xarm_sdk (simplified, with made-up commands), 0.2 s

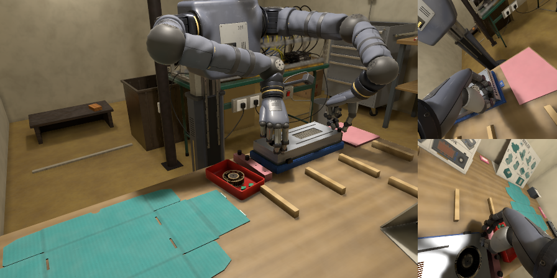R 509 -136 77, -1 0 -100, 82 -57 -1, 17, tips 16 30 124, 24 62 125, 6 61 125, -10 42 57, -22 41 52. L 515 119 78, 0 0 -100, 100 6 0, 16, tips 15 -30 125, 25 -62 126, 6 -61 125, -10 -42 57, -22 -41 52. Base. Camera 1061 -686 468, -78 46 -43, 53 85 -4
right.set_servo_cartesian([508.7, -135.9, 77.1, -179.7, 0.3, 55.1])
right.set_gripper_position(151)
right.move_thumb(15.7, 29.6, 124.3)
right.move_index(24.5, 61.9, 125.3)
right.move_middle(5.6, 61.3, 125.2)
right.move_ring(-10.1, 42.4, 57.3)
right.move_little(-22.0, 41.5, 52.2)
left.set_servo_cartesian([515.1, 118.6, 77.7, -179.9, -0.3, 93.4])
left.set_gripper_position(146)
left.move_thumb(15.2, -30.1, 124.9)
left.move_index(24.5, -61.8, 125.7)
left.move_middle(5.7, -61.4, 125.2)
left.move_ring(-9.9, -42.4, 57.2)
left.move_little(-21.9, -41.0, 51.7)
base.move(0.0, 0.0, 0.0)

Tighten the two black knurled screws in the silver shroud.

right.set_servo_cartesian([508.8, -135.9, 78.0, -179.5, -0.2, 81.6])
right.set_gripper_position(188)
right.move_thumb(15.8, 28.3, 124.6)
right.move_index(23.5, 63.9, 125.3)
right.move_middle(6.1, 65.1, 125.2)
right.move_ring(-10.1, 40.4, 64.3)
right.move_little(-22.0, 40.5, 56.2)
left.set_servo_cartesian([515.3, 118.5, 77.6, -179.8, 0.2, 119.9])
left.set_gripper_position(186)
left.move_thumb(15.2, -29.1, 124.9)
left.move_index(23.7, -64.6, 125.6)
left.move_middle(5.7, -64.4, 125.2)
left.move_ring(-9.9, -40.4, 63.2)
left.move_little(-20.9, -39.0, 57.8)
base.move(0.1, 0.0, 0.0)
